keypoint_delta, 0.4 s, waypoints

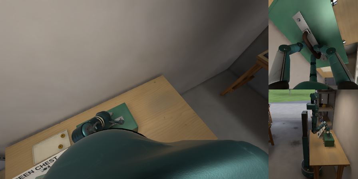R -158 680 204, -7 98 17, -52 11 -85, 31, tips 0 -31 153, 8 4 152, -27 16 153. Base. Head -26 57. Camera 876, 0 84 54, 100 0 0

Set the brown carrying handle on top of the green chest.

R500501500503500504498501496t500498500i501501499m498501500
